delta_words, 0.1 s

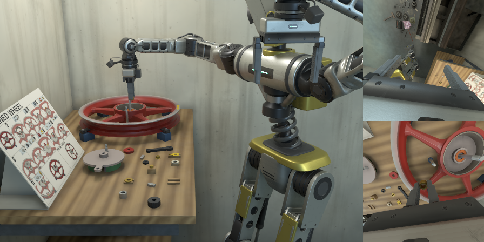R -215 431 1603, 0 100 0, 2 0 100, 19. L 218 183 820, 0 100 0, -100 0 -3, 110. Base. Camera 616, 0 32 95, 100 1 0

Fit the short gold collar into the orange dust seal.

R left 11 up 12 away 51 tipaway 0 close 19 B500500500
